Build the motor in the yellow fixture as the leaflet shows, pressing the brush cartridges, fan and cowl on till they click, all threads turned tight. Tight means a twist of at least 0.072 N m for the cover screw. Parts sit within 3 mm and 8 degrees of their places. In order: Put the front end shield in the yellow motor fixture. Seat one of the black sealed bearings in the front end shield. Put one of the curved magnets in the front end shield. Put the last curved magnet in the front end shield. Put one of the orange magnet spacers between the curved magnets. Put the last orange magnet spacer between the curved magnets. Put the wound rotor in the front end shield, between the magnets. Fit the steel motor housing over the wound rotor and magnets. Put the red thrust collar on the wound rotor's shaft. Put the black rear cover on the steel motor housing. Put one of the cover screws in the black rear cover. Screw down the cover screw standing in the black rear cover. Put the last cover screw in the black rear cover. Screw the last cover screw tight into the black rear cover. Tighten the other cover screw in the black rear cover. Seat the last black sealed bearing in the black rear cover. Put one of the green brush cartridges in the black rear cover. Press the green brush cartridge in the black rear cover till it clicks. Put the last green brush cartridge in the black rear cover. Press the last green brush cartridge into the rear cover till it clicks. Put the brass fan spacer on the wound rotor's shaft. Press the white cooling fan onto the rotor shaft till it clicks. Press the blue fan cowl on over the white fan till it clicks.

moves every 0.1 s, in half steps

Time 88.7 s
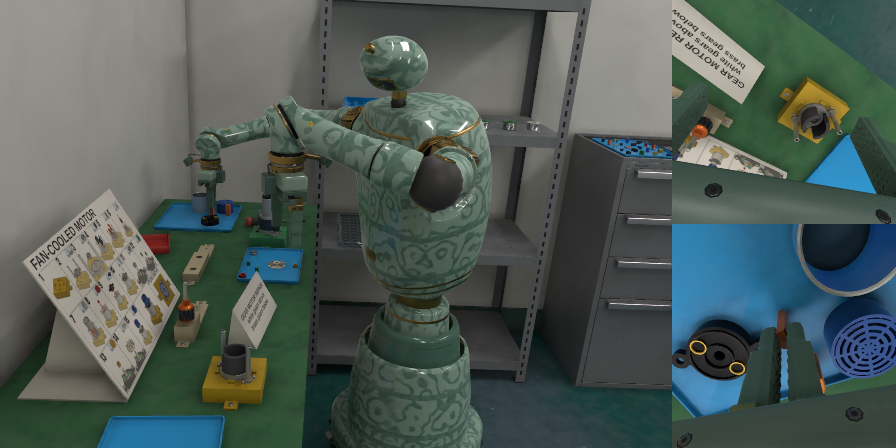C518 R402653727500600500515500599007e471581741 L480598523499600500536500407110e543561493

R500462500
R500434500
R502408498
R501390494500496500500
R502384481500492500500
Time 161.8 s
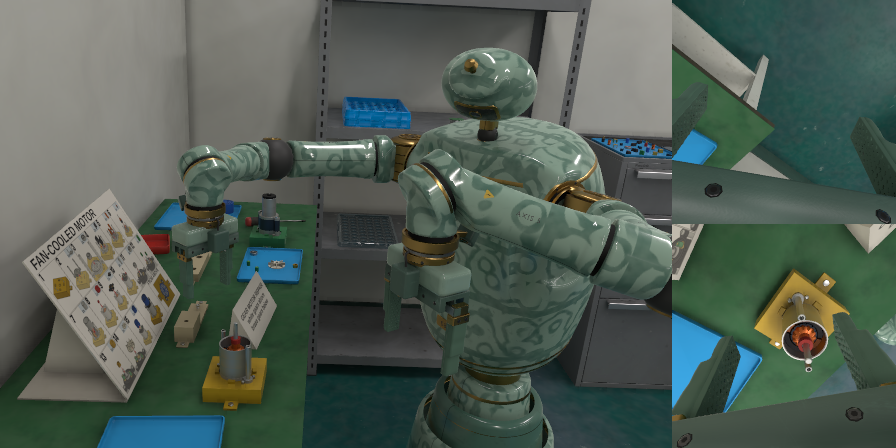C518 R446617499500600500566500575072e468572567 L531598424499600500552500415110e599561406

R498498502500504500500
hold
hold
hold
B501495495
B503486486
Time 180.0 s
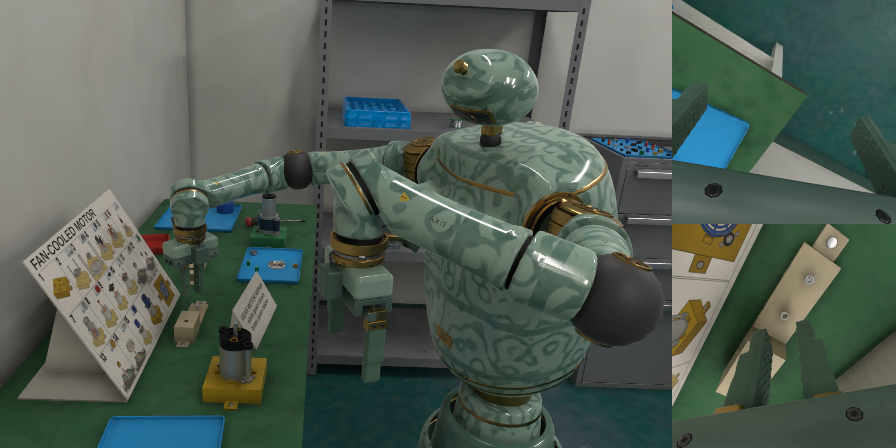C518 R426647554500600501569500572020e480586602 L510598419499600500535500406110e573561389

hold
R500512500
R502528500
R502540500
R502544502
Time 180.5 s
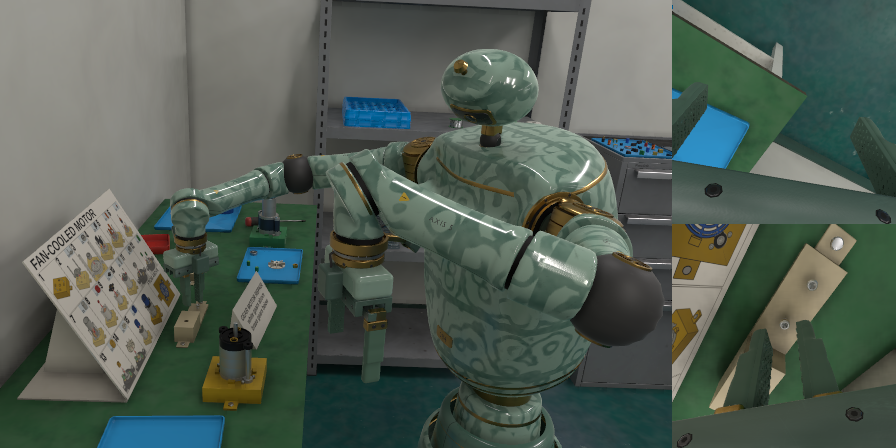C518 R426654554500600501569500572020e480588601 L510598419499600500535500406110e573561389

R502540500
R502532500
R500516500
hold
hold
hold
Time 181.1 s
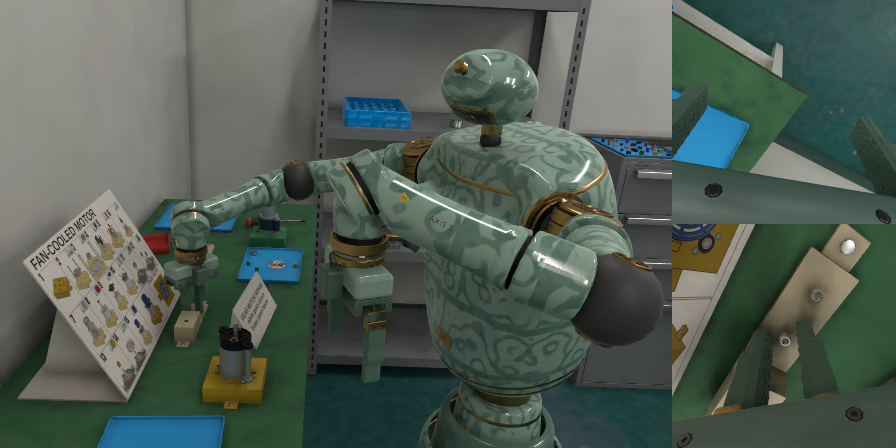C518 R426659554500600501569500572020e481592600 L510598419499600500535500406110e573561389

R502500502498500500487
hold
hold
R500498500
hold
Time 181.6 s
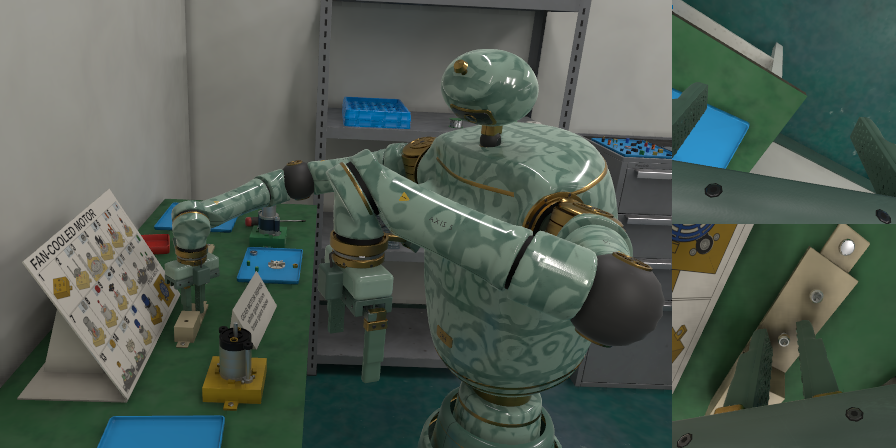C518 R426659555500600500569501572020e481592601 L510598419499600500535500406110e573561389

hold
hold
hold
R502492500500500500497
R502478500
R500466500
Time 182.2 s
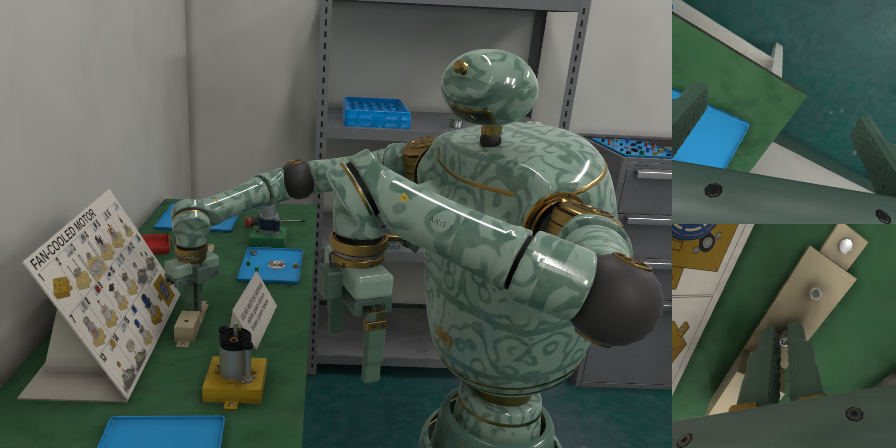C518 R426658554500600500569500572008e481591601 L510598419499600500535500406110e573561389

R500460500
R502448502
R500430500
R500408500
R502388498
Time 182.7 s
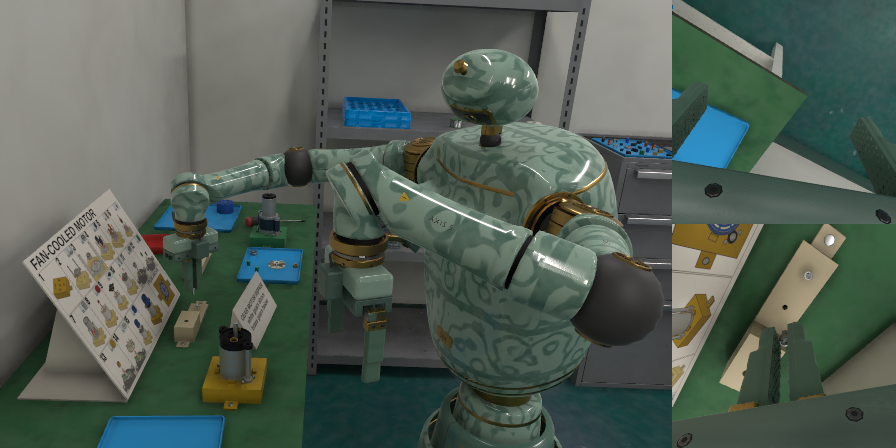C518 R426641554499600500569501572008e480583603 L510598419499600500535500406110e573561389

R509380484
R520388461
R534412431
R547440406
R555464392
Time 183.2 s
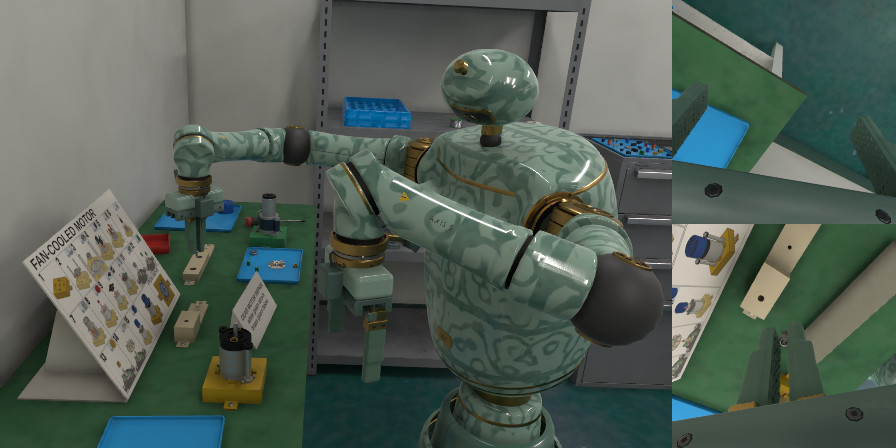C518 R433616541499600500569501572008e477570597 L510598419499600500535500406110e573561389

R556482388
R556496388500502498500
R554502390
R553510395500500500500
R551516401
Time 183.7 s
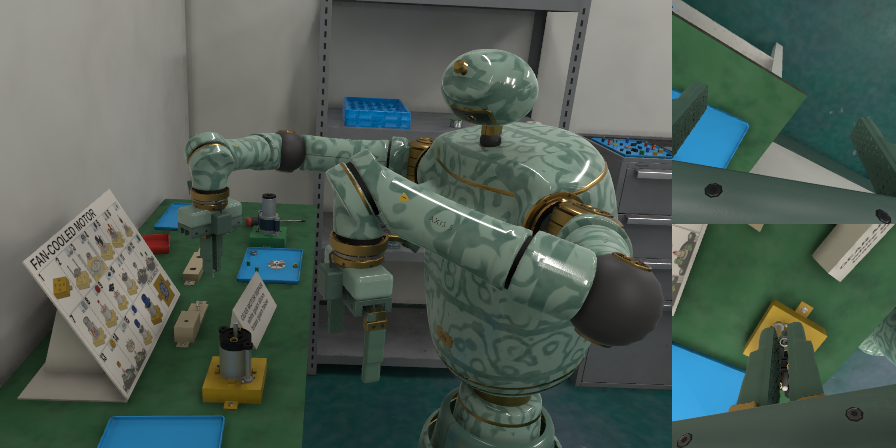C518 R445614514500600500570500571008e474570577 L510598419499600500535500406110e573561389

R542532419
R528554447
R515564472
R506554491
R502534500
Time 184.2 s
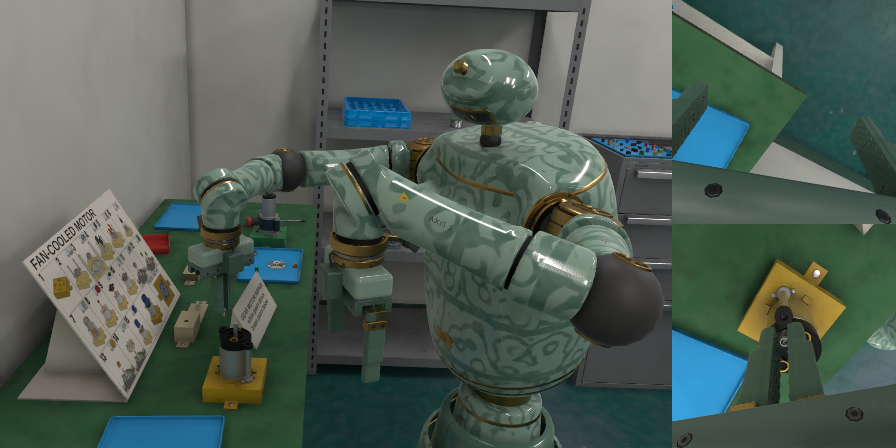C518 R453627498500600500570500572008e475578567 L509598419499600500535500406110e573561389

R500514502500500502500
hold
R500498500500500500500
hold
hold
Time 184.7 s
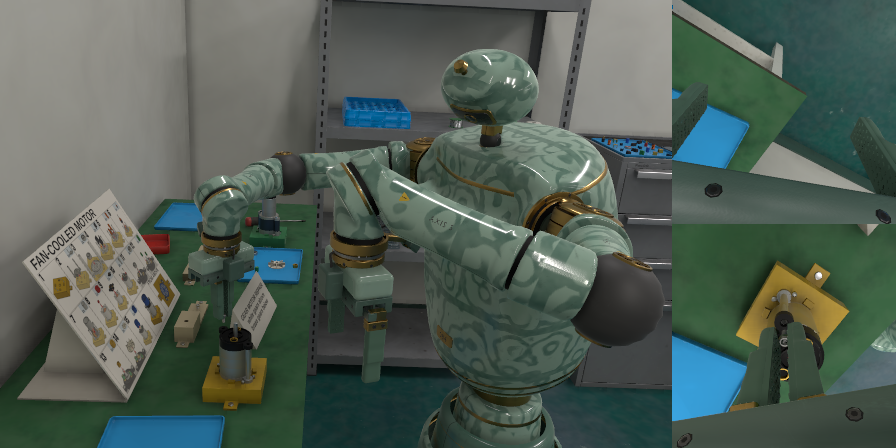C518 R453629498500600501570500572008e475579567 L510598419499600500535500406110e573561389

R502502502
R500506502
R498510502
R498510500
R500510500
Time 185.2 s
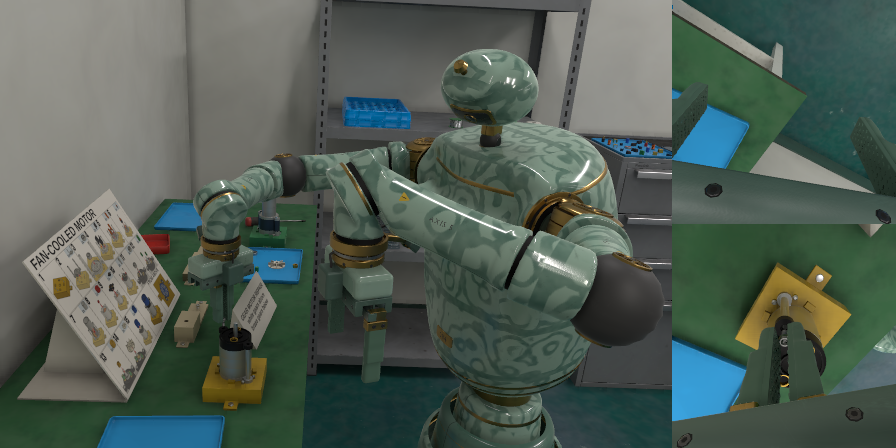C518 R453632499500600500570500572008e475580567 L510598419499600500535500406110e573561389

R500510500
R500512502
R502510502
R502510500
R500508500
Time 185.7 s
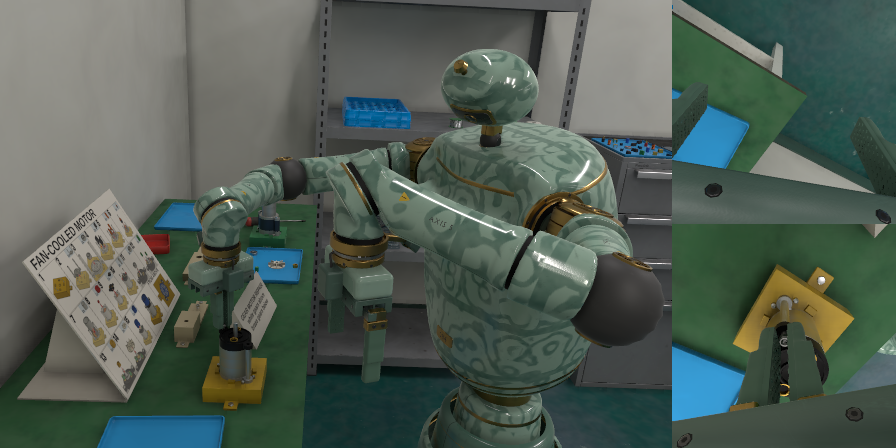C518 R453635499500600501570500572008e476582567 L510598419499600500535500406110e573561389

R500506500
hold
hold
R502502500500500500509
hold
hold
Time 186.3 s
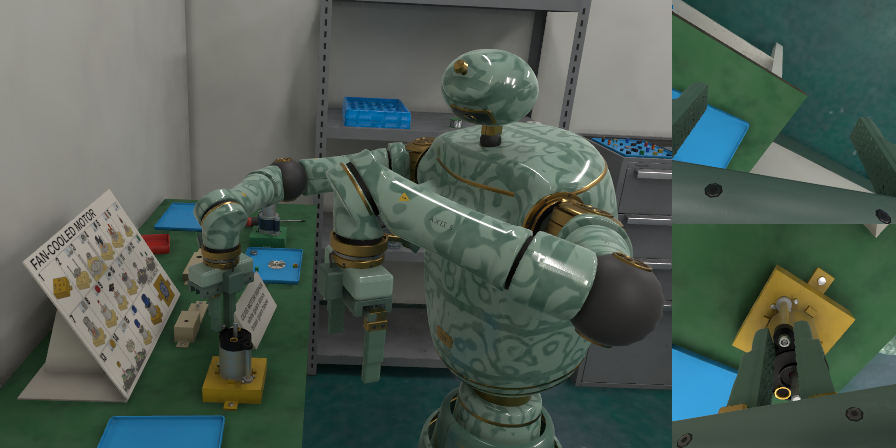C518 R453635499500600501570500571017e476583567 L510598419499600500535500406110e573561389

hold
R500490502498488500500
R500484502500470500500
R500486502500434500497e498486500
R502494500500404500500e498486500
